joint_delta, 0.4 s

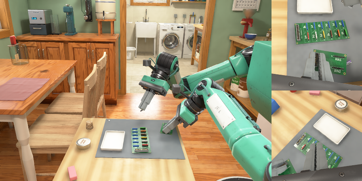R joints 58 13 -46 104 -133 86 16, 637 52 135, 46 51 -72, 74 -67 0, 1. L joints 75 42 -78 130 45 -86 -110, 547 114 76, 61 -13 -78, -24 -97 -2, 8. Torso joints 487. Camera 662 802 498, 0 -93 -37, -100 -1 2

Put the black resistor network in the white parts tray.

R498436474349388401524499 L497489490504477475526492
